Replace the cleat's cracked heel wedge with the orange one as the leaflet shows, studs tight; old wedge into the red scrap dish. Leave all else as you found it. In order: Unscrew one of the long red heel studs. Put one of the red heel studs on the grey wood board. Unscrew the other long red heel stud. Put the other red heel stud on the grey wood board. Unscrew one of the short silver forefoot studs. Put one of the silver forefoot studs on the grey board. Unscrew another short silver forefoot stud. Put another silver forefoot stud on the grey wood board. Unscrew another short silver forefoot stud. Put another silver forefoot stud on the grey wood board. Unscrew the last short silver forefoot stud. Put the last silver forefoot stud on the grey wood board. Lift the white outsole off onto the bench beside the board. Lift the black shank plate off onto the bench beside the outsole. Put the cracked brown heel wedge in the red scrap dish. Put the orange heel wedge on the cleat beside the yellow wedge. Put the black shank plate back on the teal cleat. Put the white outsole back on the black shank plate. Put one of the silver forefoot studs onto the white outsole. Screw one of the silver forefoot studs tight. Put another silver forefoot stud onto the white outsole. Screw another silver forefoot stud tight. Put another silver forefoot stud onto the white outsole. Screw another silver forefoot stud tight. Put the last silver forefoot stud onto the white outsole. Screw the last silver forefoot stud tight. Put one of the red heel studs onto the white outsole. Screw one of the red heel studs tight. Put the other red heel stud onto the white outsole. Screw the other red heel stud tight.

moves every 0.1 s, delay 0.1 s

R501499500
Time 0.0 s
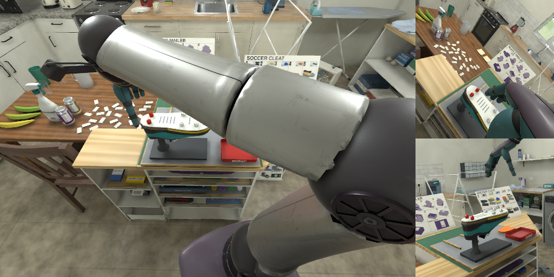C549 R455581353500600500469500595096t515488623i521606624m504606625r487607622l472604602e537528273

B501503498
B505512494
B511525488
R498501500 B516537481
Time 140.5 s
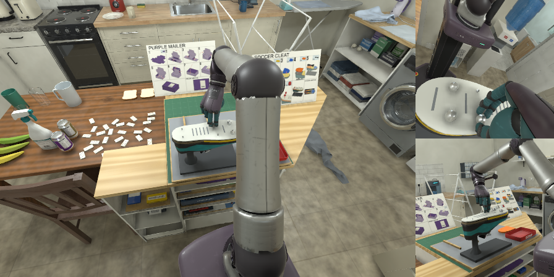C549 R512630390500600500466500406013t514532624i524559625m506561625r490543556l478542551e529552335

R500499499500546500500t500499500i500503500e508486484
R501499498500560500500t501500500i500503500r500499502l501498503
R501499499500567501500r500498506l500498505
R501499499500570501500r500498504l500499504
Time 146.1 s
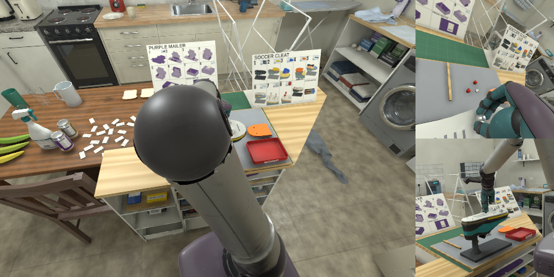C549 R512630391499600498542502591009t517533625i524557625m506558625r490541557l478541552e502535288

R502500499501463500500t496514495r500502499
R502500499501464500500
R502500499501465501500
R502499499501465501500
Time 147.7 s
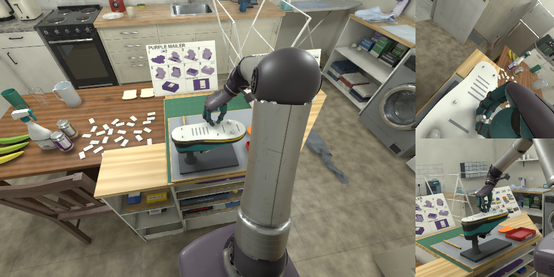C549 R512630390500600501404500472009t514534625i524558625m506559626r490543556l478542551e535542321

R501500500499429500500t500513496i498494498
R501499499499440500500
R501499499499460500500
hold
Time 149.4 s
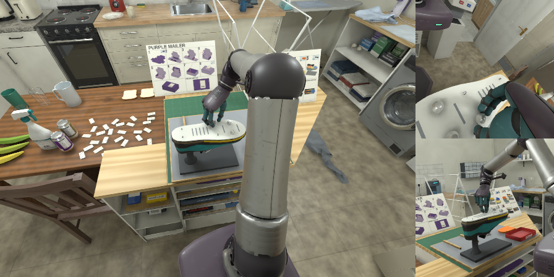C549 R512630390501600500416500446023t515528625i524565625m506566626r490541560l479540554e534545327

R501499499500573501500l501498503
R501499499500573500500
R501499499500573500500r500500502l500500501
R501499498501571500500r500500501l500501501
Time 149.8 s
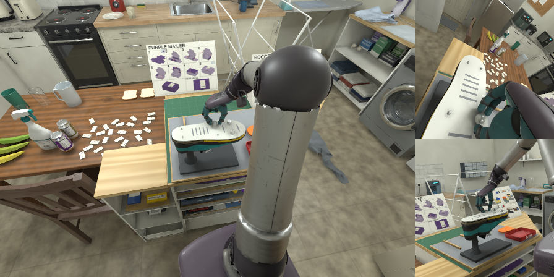C549 R512630390500600499403500525021t515529625i524565625m506565626r490540565l479538558e533536311

R502499498501562500500
R502499498501553500500l500501501
R501499499501545500500
R500499500501541500500
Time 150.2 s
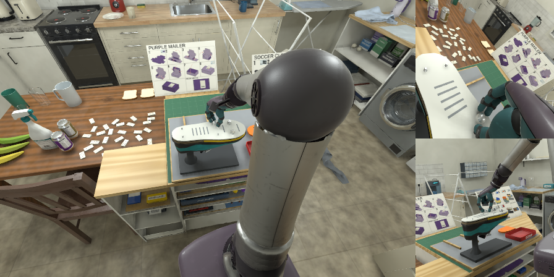C549 R512630390500600498444501583021t515529625i524565625m506565626r490540566l479539559e529531296

R500498500501538499500
R499498500501536499500
R499498500501535499500e470501490
R500499500501536500500
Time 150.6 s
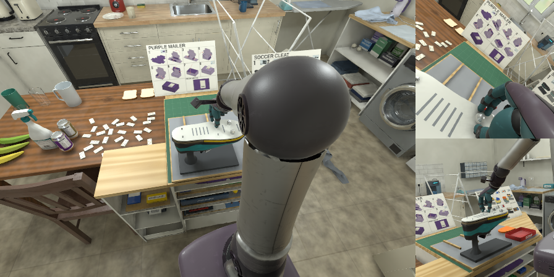C549 R512630390500600498485502599021t515529625i524565625m506565626r490540566l479539559e524530290

R500499500501540500500
R501499500501543499500
R501498500501548499500
R501498500501556498500m501499500
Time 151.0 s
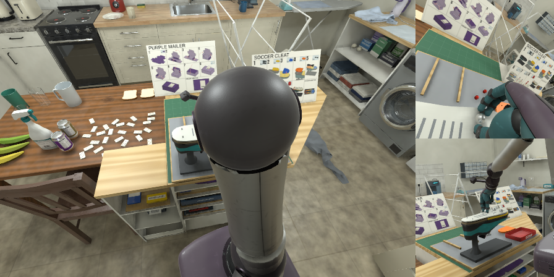C549 R512630390499600499527502596021t515529625i524565625m506565625r490540566l479539559e511532288

R501497500500564499500
R500498500500570499500
R500499499500572499500
R500500499500573499500
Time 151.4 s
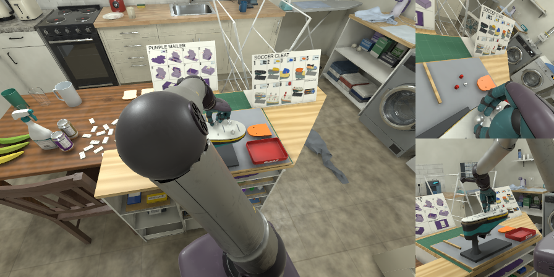C549 R512629391499600500581501559021t515529625i524565625m507564625r490540566l479539559e489541291

R500501499499572500500
R501502499499572501500m500501500
R500502498498565501500
R501502498498545501500
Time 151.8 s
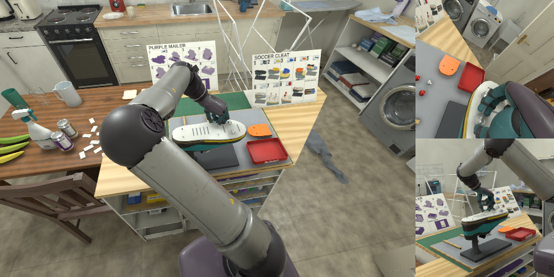C549 R513629391500600502598500482021t515529625i524565625m507564625r490540566l479539559e476557306

R501502498498524501500
R501501498
R501501499499503501500
hold
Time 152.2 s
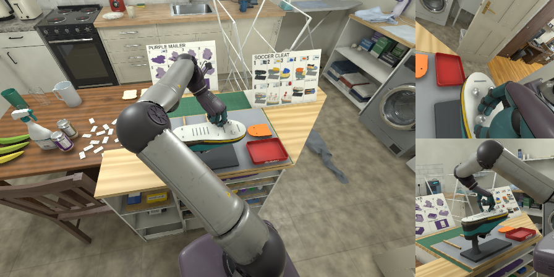C549 R512629390500600500584500446021t515529625i524565625m507565625r490540566l479539559e475563316

hold
hold
hold
Rt500506500i500496500m500495500
R502500500
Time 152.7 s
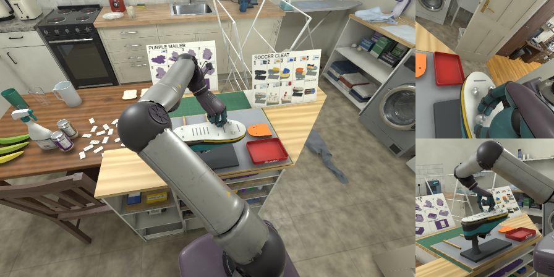C549 R512630390500600500583500445021t515529625i524565625m507565625r490540566l479539559e475564317

Rt500506500i500495500m500494500
Rt500501499i500495500m500494500
R502500499i500495500m500499500
R502500499500498500500i500495500
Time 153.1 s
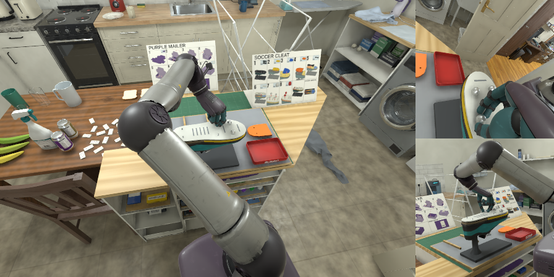C549 R512630390500600500583500445013t515532625i524559625m507560626r490540566l479539559e476564317

R501500499500493500500i500495500
R501500499500485500500t501505499i499499500m499496499
R501500499500468500500t501509498i499498499m499493498r500501498l500500499e496485472
R501500499500450501500t501510498i499498498r500500497l501500497
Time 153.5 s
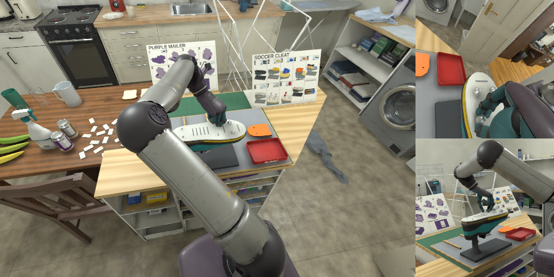C549 R512630390500600500587500450012t515531624i525556626m507560626r490540566l479539559e475563315

R501499499501437500500i499496498
R501499499501431500500t499511497r500500497
R501499499501429500500t499512496i499496498m500494497r500500497l501501498
R501500498501428500500l501501498
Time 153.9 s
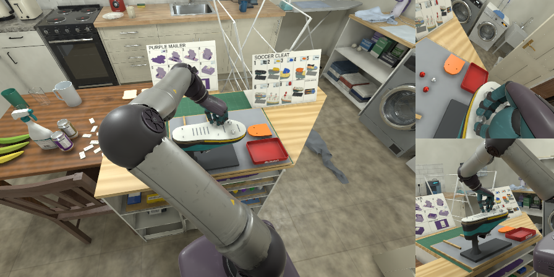C549 R512630391499600500600501509010t516532625i524556625m506558626r490540563l479539556e478552301

R501500498501427500500t498512496r500500497l500500498
R501500498501429500500l500500498
R501500498501438500500r500501497l500500498
R501499498502449500500
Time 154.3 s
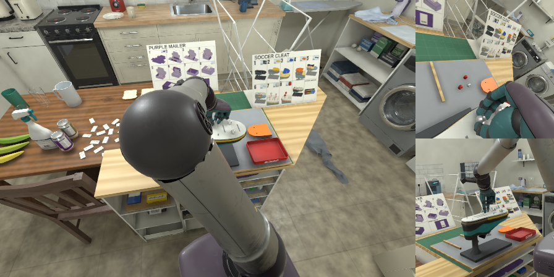C549 R512630391499600499562502578010t516533624i524556625m506558625r490540560l479540554e497537290

R501499498502457500500i499495499r500501498l500501498
R502499498501461500500
R502499498501463500500
R503499499501464500500t498511497r499501499l500501499
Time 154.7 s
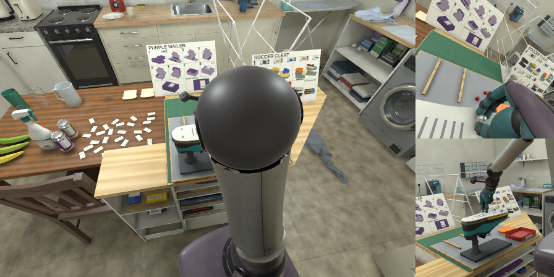C549 R511630390499600499513501599009t516533624i524556625m506559625r491541557l479541552e516531289

R503499499501464500500
R503499499501464501500
R503499499501460501500
R502499499501457502500
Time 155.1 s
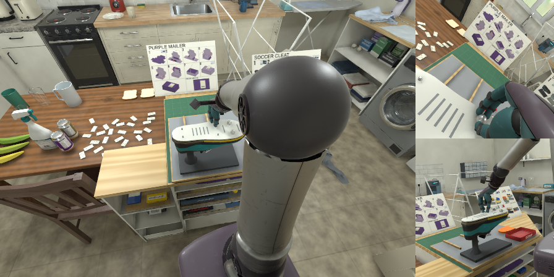C549 R512630390501600499473501596009t516533624i524557625m506559626r490542556l478542551e526530291

R502499499501452502500t497510497r500501499
R502499500500444502500
R502499500500436502500
R503499500500431502500e514520554
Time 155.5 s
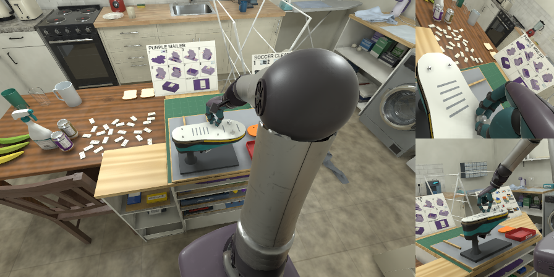C549 R512630390501600500429501570009t515533624i524556625m506559626r490543556l478542551e532531299

R503499500500429502500
R503500500500428501500
R503500500500428501500
R502500500500428501500
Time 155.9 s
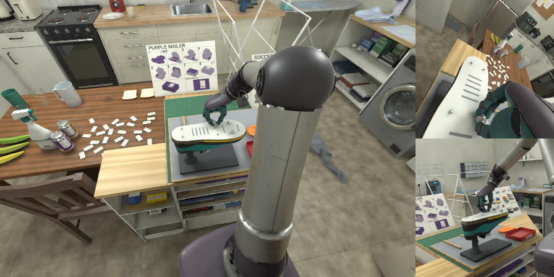C549 R512630390501600500400501500010t514533624i524556625m506559626r490543556l478542551e535538316

R502500501499428501500
R502500500499428500500
R502499500499433500500
R501499500499453500500
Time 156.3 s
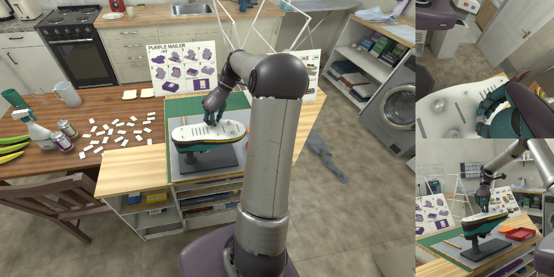C549 R512630390500600501431501427009t514533624i524556625m506559626r490543556l478542551e536548330

R501499500499474500500
hold
hold
hold
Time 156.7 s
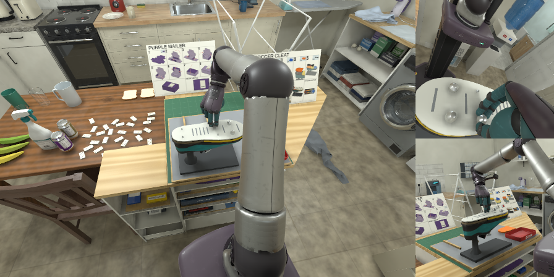C549 R512630390499600500466500406009t513533624i524555625m506560626r490543556l478542551e533552335

Rt501511497m500492497
hold
R500498499
R500497499
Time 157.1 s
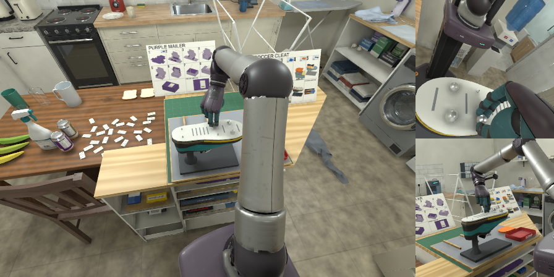C549 R512630390499600500467500406009t513533624i524555625m507560626r490543556l478542551e533552335

R500494499
R500488499500504500500
R502482501500510500500
R509480509500520500500e504498497
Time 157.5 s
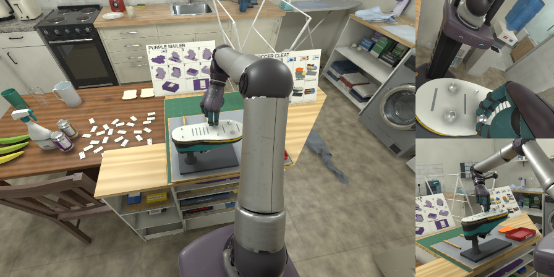C549 R512628390499600500466500406009t513533624i524555625m507560626r490543556l478542551e533552335

R518481519500531500500
R529487535499543500500t502511497i498496498
R539496547499551500500
R543511553500555500500
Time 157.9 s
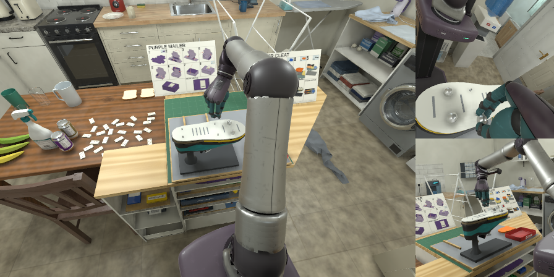C549 R516622396500600500440500420009t513533624i524555625m507560626r490543556l478542551e536552335

R542529552500554500500
R532551539501542500500
R521569525501529500500
R511581512501518500500
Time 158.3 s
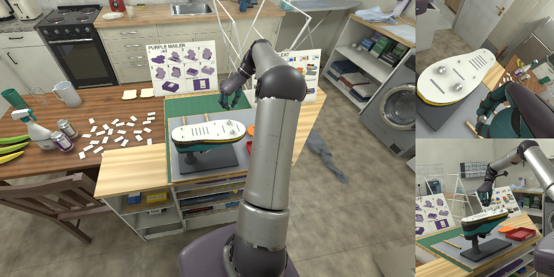C549 R529629412500600499406500467010t514533624i523556625m507560626r490543556l478542551e544559340

R506586506501512500500e506527519
R504585503501509500500e505531521
R503582502501507500500e505533521
R502570501501506500500e505531518
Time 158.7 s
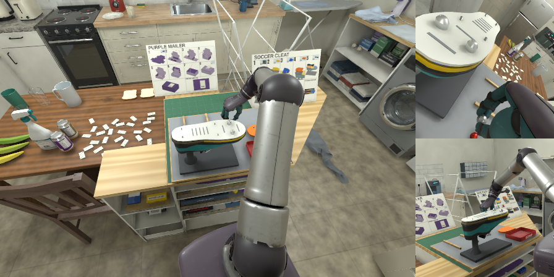C549 R532656416499600499401499484010t514533624i523556625m507560626r490543556l478542551e547567346

R501557500
R500541499
R500527499
R500515499
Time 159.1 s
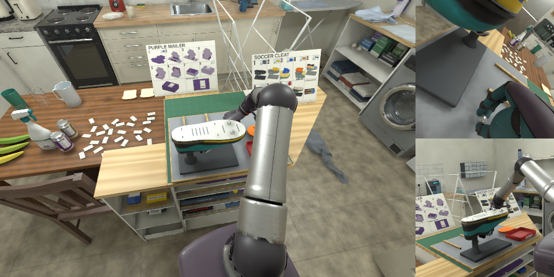C549 R533677416499600500401499489010t514533624i523556625m507560626r490543556l478542551e548577351

hold
hold
hold
Rt502508498i500497499m500494498
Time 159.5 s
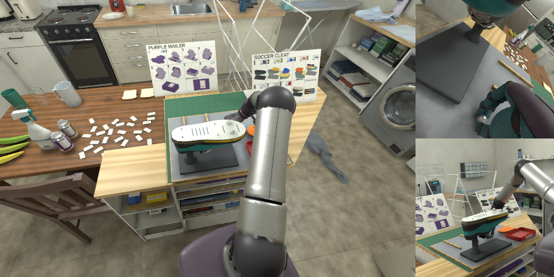C549 R533681417499600500401499489010t514533624i523556625m507559626r490543556l478542551e549579352

Rt501503499i500499499m500498499
Rt500499500i500501500m500501500
R500499499t499497500i499503500m500504500
Rt499495500i500505500m500506500
